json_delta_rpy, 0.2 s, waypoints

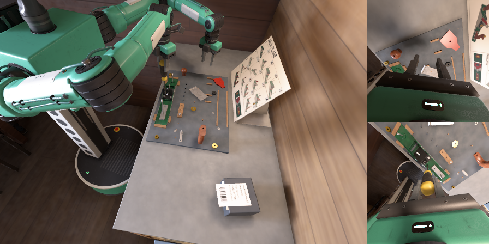R 428 162 241, 0 0 -100, 90 -43 0, 28. L 585 424 144, 1 0 -100, 94 -35 1, 47. Base. Camera 694 -435 716, -15 57 -81, 95 31 4

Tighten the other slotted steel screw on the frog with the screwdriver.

{"right": {"position": {"x": -5.9, "y": 4.2, "z": -1.5}, "rotation": {"roll": 0.3, "pitch": 0.2, "yaw": 14.6}, "grip": 0.00}, "left": {"position": {"x": 0.0, "y": -0.1, "z": 0.1}}}
